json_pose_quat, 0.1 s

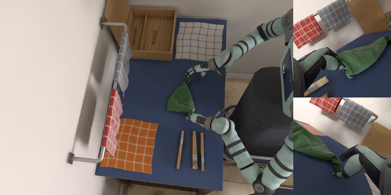R 472 -101 37, 40 34 -85, 91 0 42, 40, tips 13 13 104, 18 65 105, 4 66 105. L 476 111 37, 40 -34 -85, -91 0 -42, 0, tips 12 -39 105, 20 -42 105, 3 -35 104. Base. Camera 519 560 1364, 13 -37 -92, -99 -12 -9
{"right": {"position": [0.472, -0.101, 0.037], "rotation": [0.030, 0.654, 0.705, 0.271], "gripper": 0.040, "thumb": [0.013, 0.013, 0.104], "index": [0.018, 0.065, 0.105], "middle": [0.004, 0.066, 0.105]}, "left": {"position": [0.476, 0.111, 0.037], "rotation": [0.031, -0.653, 0.706, -0.271], "gripper": 0.000, "thumb": [0.012, -0.039, 0.105], "index": [0.020, -0.042, 0.105], "middle": [0.003, -0.035, 0.104]}, "base": [0.000, 0.000, 0.000]}

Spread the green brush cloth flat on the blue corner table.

{"right": {"position": [0.472, -0.103, 0.038], "thumb": [0.013, 0.012, 0.104]}, "left": {"position": [0.475, 0.110, 0.039], "rotation": [0.026, -0.652, 0.709, -0.268], "thumb": [0.015, -0.059, 0.097], "index": [0.016, -0.027, 0.099], "middle": [0.004, -0.032, 0.102]}}
